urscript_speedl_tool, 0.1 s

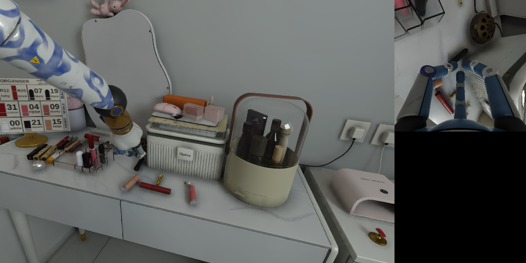R -179 343 596, 4 83 56, 90 -28 35, 12, tips 0 -14 146, 12 7 147, -12 7 146. Base. Camera 419, 3 39 92, 100 -9 0

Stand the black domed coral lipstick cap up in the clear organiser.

speedl(in_tool([0.000, 0.000, 0.000, 0.00, 0.00, 0.00]), a=5)
rq_move(232)
set_thumb([0.000, 0.000, 0.000])
set_index([0.000, 0.000, 0.000])
set_middle([0.000, 0.000, 0.000])
set_base([0.000, 0.000, 0.00])
